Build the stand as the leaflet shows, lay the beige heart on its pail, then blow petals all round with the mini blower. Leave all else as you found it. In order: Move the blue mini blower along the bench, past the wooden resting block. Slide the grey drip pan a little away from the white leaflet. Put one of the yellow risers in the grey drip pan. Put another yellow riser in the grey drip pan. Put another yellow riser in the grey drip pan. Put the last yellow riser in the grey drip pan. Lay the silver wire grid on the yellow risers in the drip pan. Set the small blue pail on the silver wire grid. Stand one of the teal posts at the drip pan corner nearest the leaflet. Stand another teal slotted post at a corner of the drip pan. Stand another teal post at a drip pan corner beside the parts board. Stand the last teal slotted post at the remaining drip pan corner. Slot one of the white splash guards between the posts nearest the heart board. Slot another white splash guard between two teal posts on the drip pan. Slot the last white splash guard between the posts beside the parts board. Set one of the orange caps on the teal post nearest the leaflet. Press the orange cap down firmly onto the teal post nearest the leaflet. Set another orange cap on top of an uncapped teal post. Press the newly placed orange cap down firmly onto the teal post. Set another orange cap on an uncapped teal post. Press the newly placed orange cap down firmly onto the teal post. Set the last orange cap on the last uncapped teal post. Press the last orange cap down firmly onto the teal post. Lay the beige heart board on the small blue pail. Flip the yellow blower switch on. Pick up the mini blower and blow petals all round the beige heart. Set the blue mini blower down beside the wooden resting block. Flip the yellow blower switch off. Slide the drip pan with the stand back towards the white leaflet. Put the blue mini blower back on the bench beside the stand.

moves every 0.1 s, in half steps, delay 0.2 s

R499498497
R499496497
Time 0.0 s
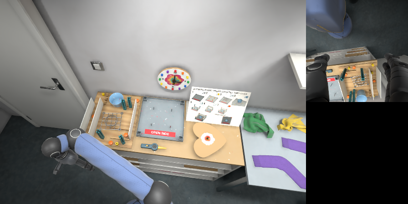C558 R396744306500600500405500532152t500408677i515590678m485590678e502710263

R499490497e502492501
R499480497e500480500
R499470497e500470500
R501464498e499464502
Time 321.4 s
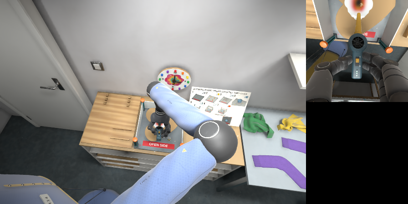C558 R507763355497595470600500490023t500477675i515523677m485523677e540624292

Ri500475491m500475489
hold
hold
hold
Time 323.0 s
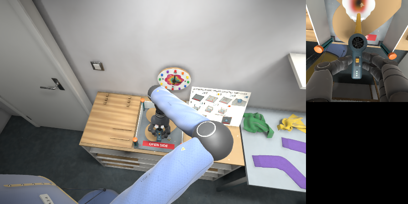C558 R508773357497596471600500491023t500477675i515523678m485523677e540630295

R497502501
R498496503
R498496503
R497498505
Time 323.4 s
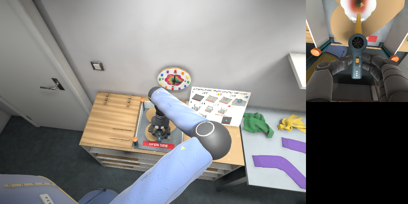C558 R508777357498596471600500491023t500477675i515523678m485523677e540633296

R497498505
R498496503
R498496503
R498496503
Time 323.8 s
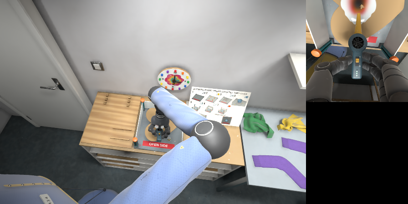C558 R508777358498596471600500491023t500477675i515523678m485523677e540634297

R497496505
R497496505
R498496503
R498496503
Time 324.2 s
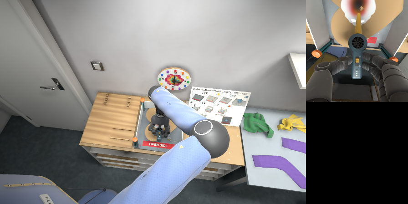C558 R508777359498596471600500491023t500477675i515523678m485523677e539634298

R498496503
R498498503
R498498503
R498496503
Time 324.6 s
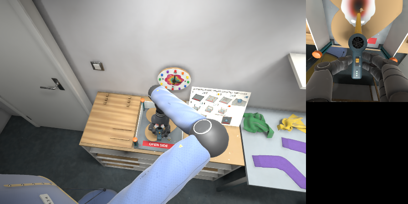C558 R508777360498596471600500491023t500477675i515523678m485523677e539634298

R497496505
hold
R498496503
R498496503
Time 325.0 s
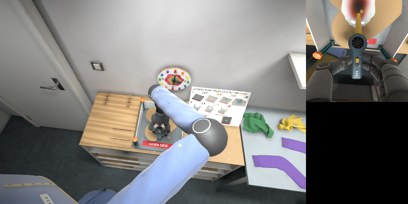C558 R508777361498596471600500491023t500477675i515523678m485523677e538634299

R498496503
R498496503
R498496503
R498498503
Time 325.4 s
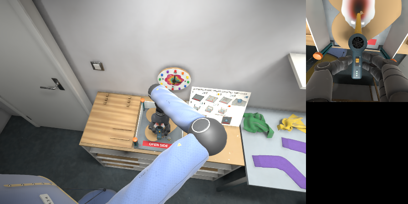C558 R508777362498596471600500491023t500477675i515523678m485523677e538634300

R497498505
hold
R496496502
R498496503
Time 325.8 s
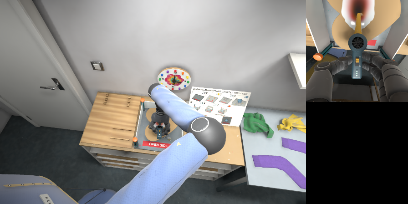C558 R508777363498596471600500491023t500477675i515523678m485523677e538634300

R497496505
R497496505t500529487i500475490
R498496503
R498496503
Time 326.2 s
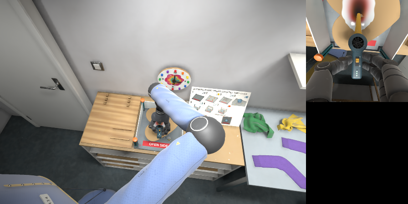C558 R508777364498596471600500491023t500477675i515523678m485523677e537634301

R498498503
R498498503
R498496503
R497496505
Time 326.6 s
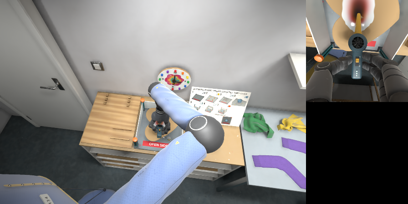C558 R509777365498596471600500491023t500477676i515523678m485523677e537634302

hold
R496496502
R498496503
R498496503
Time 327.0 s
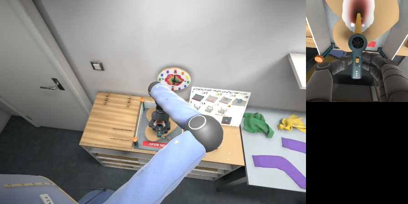C558 R508777366498596471600500491023t500477676i515523678m485523677e536634302

R498498503
R498498503
R498496503
R498496503
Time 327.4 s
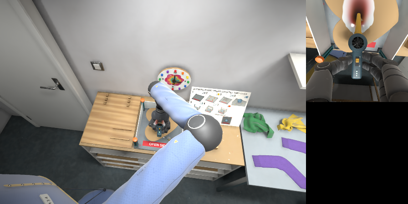C558 R509777367498596471600500491023t500477676i515523678m485523677e536635303

hold
hold
hold
hold
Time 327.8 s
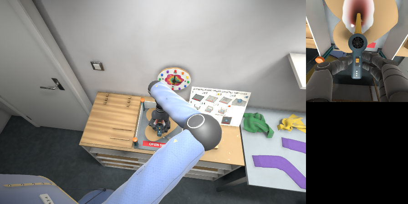C558 R509777368498596471600500491023t500477676i515523678m485523677e535635303

R497496501
R498496503
hold
R498498503
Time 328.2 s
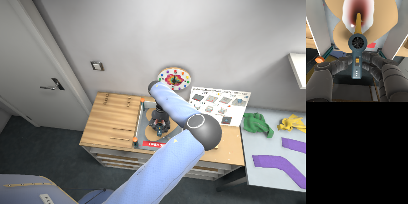C558 R509777368498596471600500491023t500477676i515523678m485523677e535635303

R498498503
R496496502
R495496504
R497496505
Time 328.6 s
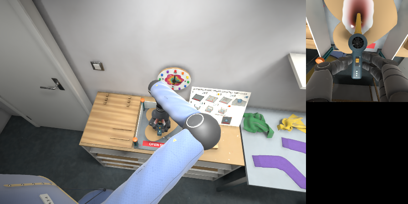C558 R509777369498596471600500491023t500477676i515523678m485523677e535635304

R498496503
R498496503
R498498503
R498498503
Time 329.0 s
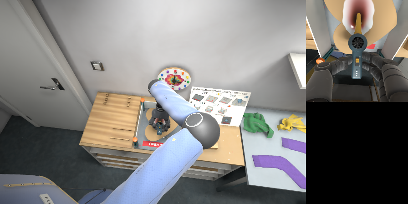C558 R509777370498596471600500491023t500477676i515523678m485523677e534635305

R497496505
R497496505
hold
R498496503
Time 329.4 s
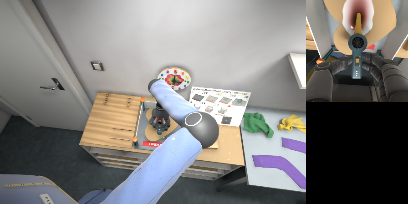C558 R509777371498596471600500491023t500477676i515523678m485523677e534635305

R498496503
R498498503
R498498503
R498496503
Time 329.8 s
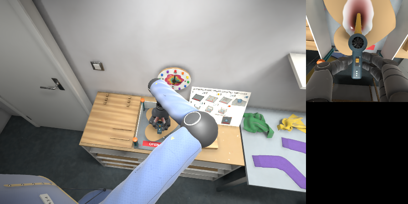C558 R509777372498596471600500491023t500477676i515523678m485523677e533635306

R498496503
R497496505
hold
R498496503
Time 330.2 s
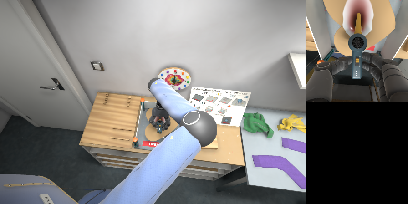C558 R509777373498596471600500491023t500477676i515523678m485523677e533636307

R498496503
R498496503
R497498505m500474488
hold
